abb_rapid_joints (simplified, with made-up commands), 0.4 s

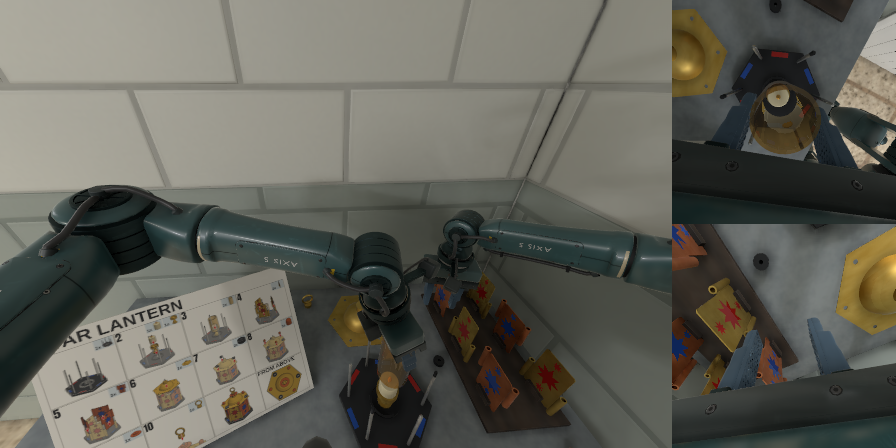R joints 89 53 -102 95 -92 77 -122, 482 -282 162, 0 0 -100, 27 96 0, 48. L joints 96 3 -98 104 -93 65 -156, 342 -130 229, 6 -29 -95, -98 -22 1, 56. Torso joints 488. Base. Camera 119 -6 618, 85 -6 -53, -7 -100 0
T_ROB_R: MoveAbsJ [89.2,53.0,-102.0,95.2,-91.7,77.5,-121.8], v10, fine, tool0;
T_ROB_R: g_MoveTo 47.9;
T_ROB_L: MoveAbsJ [95.8,3.4,-97.9,103.7,-93.1,65.1,-155.6], v10, fine, tool0;
T_ROB_L: g_MoveTo 56.0;
Set_torso [487.7];
Set_base [0.0,0.0,0.0];

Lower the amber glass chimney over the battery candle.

T_ROB_R: MoveAbsJ [90.6,52.8,-103.9,95.3,-91.0,76.6,-121.7], v20, fine, tool0;
T_ROB_L: MoveAbsJ [90.2,1.6,-106.6,101.8,-101.5,57.8,-153.0], v200, fine, tool0;
T_ROB_L: g_MoveTo 50.3;
Set_base [-0.2,0.0,0.0];
